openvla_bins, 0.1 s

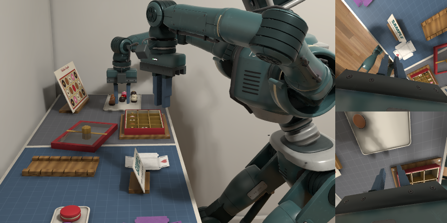R -173 -43 1503, -2 95 31, 100 -1 8, 32. L -13 -25 964, -1 96 29, -72 -21 66, 16. Base. Camera 467, 2 -95 -30

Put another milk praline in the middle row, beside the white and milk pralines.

120 123 145 127 128 127 74 128 128 128 128 128 128 37 128 128 128
